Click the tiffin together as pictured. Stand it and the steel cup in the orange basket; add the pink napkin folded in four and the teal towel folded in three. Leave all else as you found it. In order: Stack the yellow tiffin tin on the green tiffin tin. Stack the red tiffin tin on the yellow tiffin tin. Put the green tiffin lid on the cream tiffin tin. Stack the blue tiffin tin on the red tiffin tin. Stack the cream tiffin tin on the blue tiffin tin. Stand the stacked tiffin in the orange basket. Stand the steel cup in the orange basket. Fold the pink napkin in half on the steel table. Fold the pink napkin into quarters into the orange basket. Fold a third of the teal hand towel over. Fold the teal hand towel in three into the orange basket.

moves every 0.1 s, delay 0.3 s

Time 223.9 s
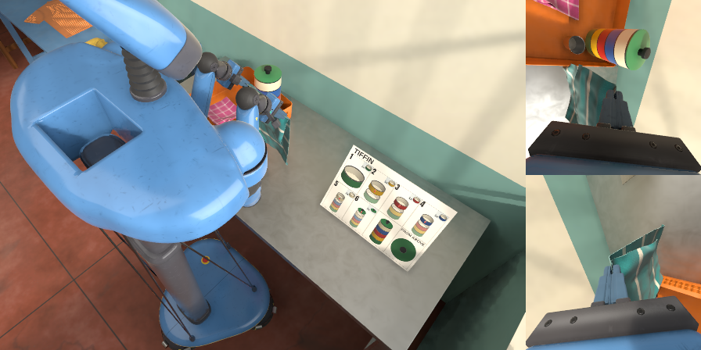C555 R519740488554573542442568455003e486759412 L483739532554573542557432546003e425762472

hold
R500498499 L500498500
R500492499e500492499 L500492500e500492499
R500484499e500483499 L500484500e499483499
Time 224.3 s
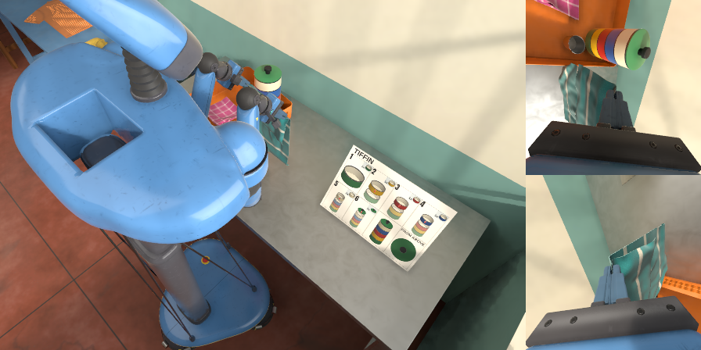C555 R519740487553573542442568455003e486759412 L483739532553573542557432546003e425762471

R500477500e500478501 L499477500e500479500
R500475499e500478503 L499475499e502478503
R500476499e500478503 L500476500e502479503
R500479500e500480501 L500479500e501480501
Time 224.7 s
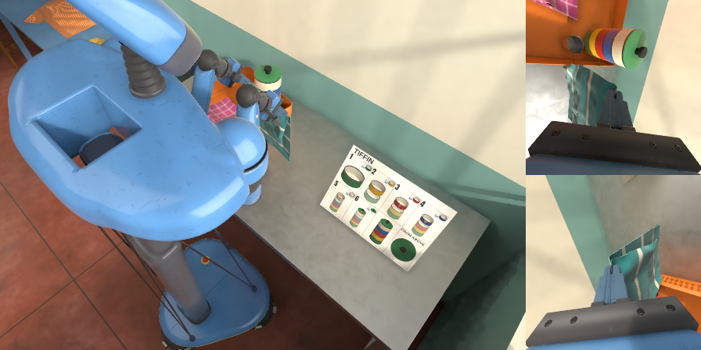C555 R519735487553573542442568455003e486752413 L483734532553573542557432546003e425756472

R500484500e500482497 L500484500e497482497
R500492500e500488495 L500492500e496488494
hold
hold
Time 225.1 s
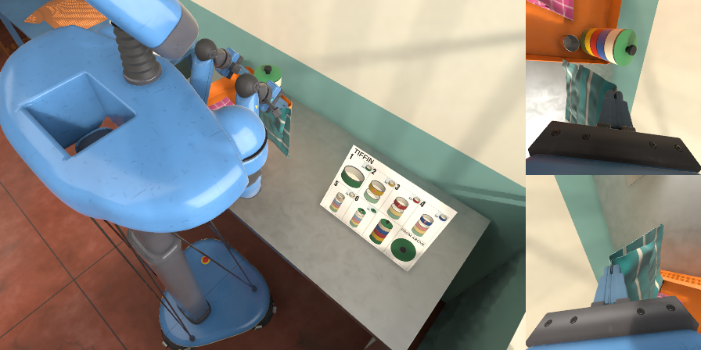C555 R519725487553573542442568455003e486743413 L483724532553573542557432546003e426747472

hold
hold
hold
hold
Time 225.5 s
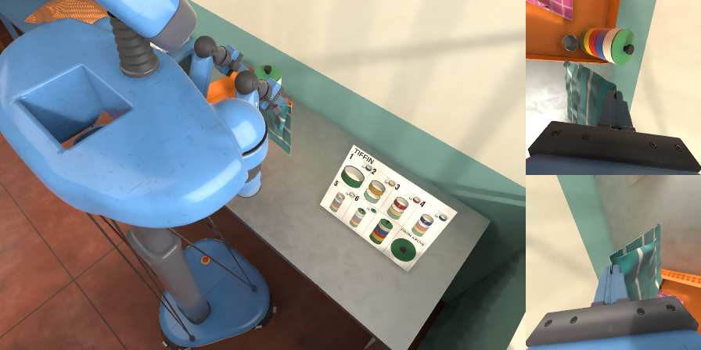C555 R519724487553573542442568455003e486742412 L483723531553573542557432546003e425746471

B500504500
B499510500
B498518500
B497525501
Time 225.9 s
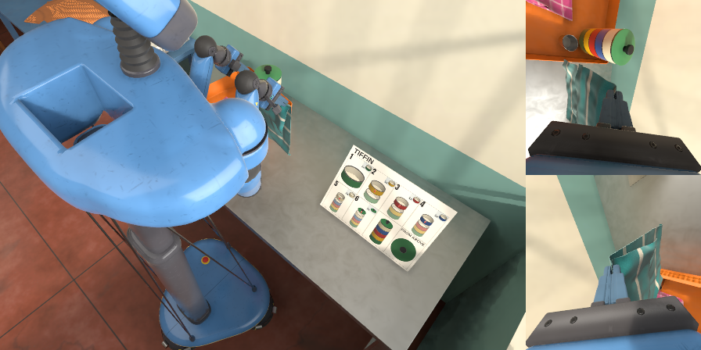C555 R519724488553574542442568455003e486742412 L483723532553573542557432546003e425746471

B497531501
B496537501
B496542501
B496546501
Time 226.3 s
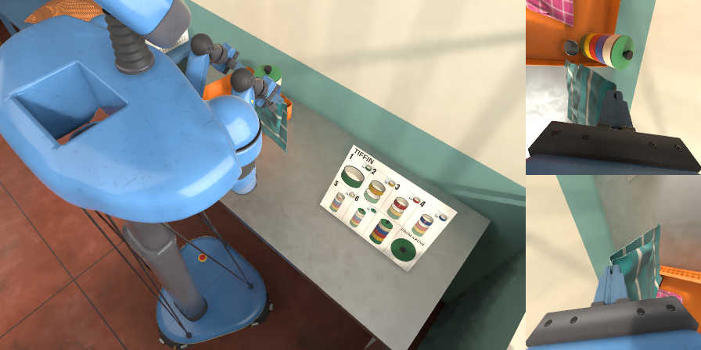C555 R512724493553574542442568455003e477742419 L477723537553573542557432546003e416746478

R500500500 B495548501
L499500501 B495549501
B495550500
B495550501
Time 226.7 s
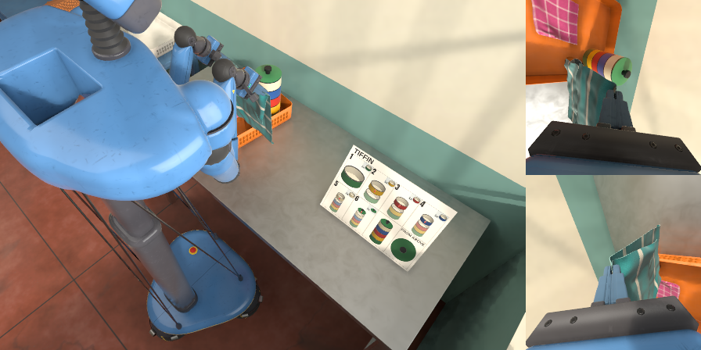C555 R498724503553573542442568455003e465742428 L463723547553573543557432546003e404746487

B495549501
B496546501
B496542501
B496536501
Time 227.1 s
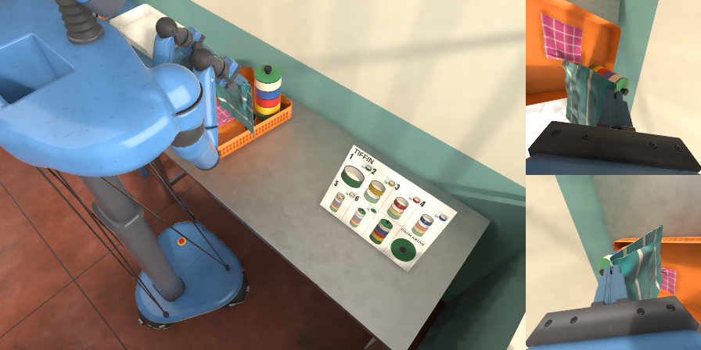C555 R478724519553573542442568454003e443742445 L442723563553573543557432546003e382746504

B497531500
B498525500
B498518500
B498510500
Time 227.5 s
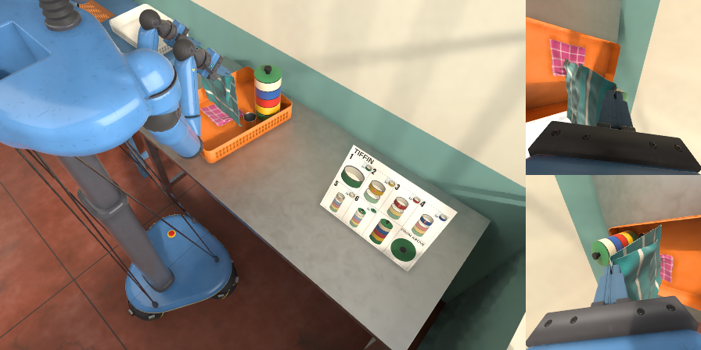C555 R463724531553573542443568454003e430742456 L427723575553573543557432546003e368746514

hold
hold
hold
hold
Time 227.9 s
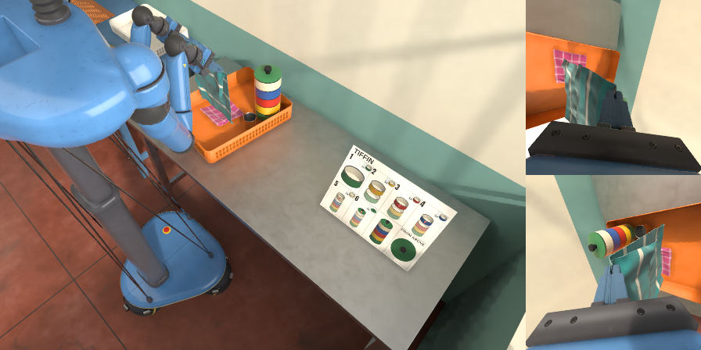C555 R457724535553573542443568454003e426742459 L421723579553573542557432546003e364746517

hold
hold
hold
hold
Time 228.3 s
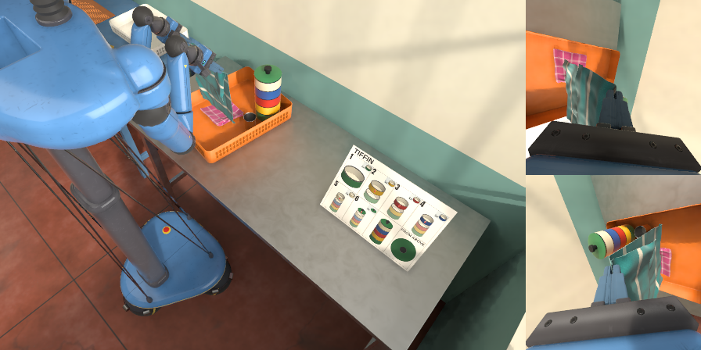C555 R459724534553573542442568454003e426742459 L423723578553573543557432546003e364746517

hold
hold
hold
hold
